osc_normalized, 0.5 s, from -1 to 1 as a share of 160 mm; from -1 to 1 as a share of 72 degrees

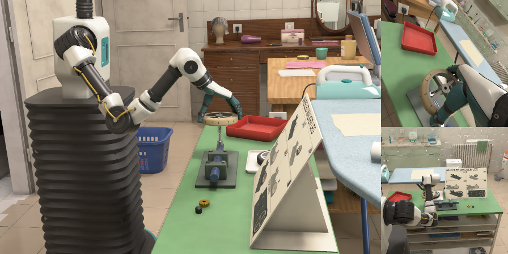R 560 -272 145, 0 0 -100, 86 51 0, 96, tips 15 -22 118, 22 114 120, 4 112 124, -12 107 121, -28 102 103. Base. Camera 726 -1840 588, -16 94 -29, 99 15 -4

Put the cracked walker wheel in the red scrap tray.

[0.000, 0.003, -0.003, 0.003, 0.000, -0.001, -1.00, 0.000, 0.000, 0.000, -0.003, 0.007, -0.007, 0.000, 0.000, 0.000, 0.002, -0.030, 0.004, 0.000, 0.000, 0.000, 0.022, 0.183, 0.097]
